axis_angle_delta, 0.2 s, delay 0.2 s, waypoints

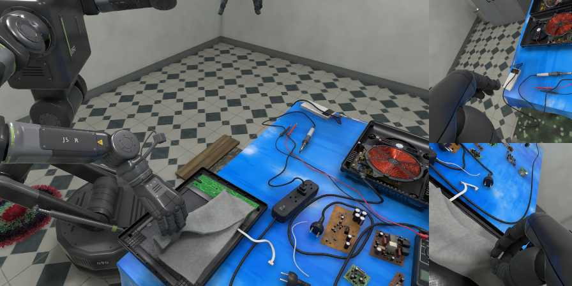R 371 -506 95, 9 -7 -99, 75 -65 11, 0, tips 16 44 122, 21 58 125, 4 55 124, -13 52 122, -28 54 109. L 600 -3 447, -1 0 -100, -100 0 1, 96, tips 15 12 123, 21 -106 124, 4 -106 125, -13 -107 122, -28 -104 102. Camera 428 -914 667, 8 77 -63, 99 -10 0

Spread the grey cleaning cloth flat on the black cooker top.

right position: -4.4 4.4 -2.5; rotation: -0.34 -0.54 0.77 0.7; thumb: 0.1 0.9 -0.3; index: 0.0 -0.8 -0.3; middle: 0.0 -0.2 -0.1; ring: 0.0 0.1 0.0; little: 0.0 0.0 0.0
left position: 0.1 0.0 -0.1; rotation: -0.34 -0.93 0.12 0.3
